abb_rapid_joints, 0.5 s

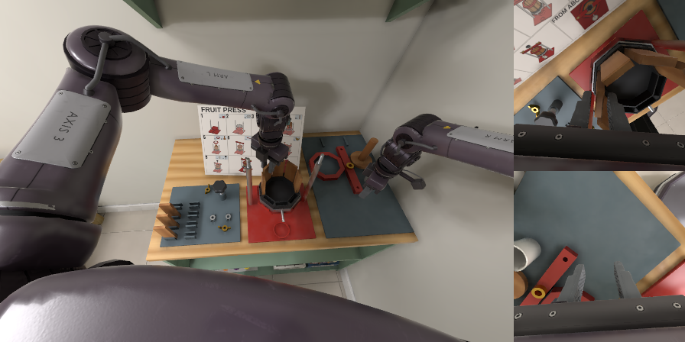R joints 97 42 -125 81 -61 10 69, 538 -300 129, 0 0 -100, -87 49 0, 40. L joints 102 13 -117 83 -68 15 129, 521 54 200, -1 0 -100, -50 -86 0, 22. Torso joints 829. Base. Head 11 54. Camera 129 13 729, 57 11 -82, 19 -98 0
T_ROB_R: MoveAbsJ [97.1,42.3,-124.8,80.6,-60.6,9.7,68.8], vmax, fine, tool0;
T_ROB_R: g_MoveTo 39.9;
T_ROB_L: MoveAbsJ [102.1,13.5,-116.6,82.6,-68.1,14.6,128.9], vmax, fine, tool0;
T_ROB_L: g_MoveTo 21.7;
Set_torso [828.9];
Set_base [0.0,0.0,0.0];
Set_head [11.2,54.4];

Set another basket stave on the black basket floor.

T_ROB_R: MoveAbsJ [97.1,42.1,-124.8,80.6,-60.7,9.7,68.9], vmax, fine, tool0;
T_ROB_L: MoveAbsJ [113.2,25.7,-118.5,93.0,-70.9,19.3,114.3], vmax, fine, tool0;
T_ROB_L: g_MoveTo 24.6;
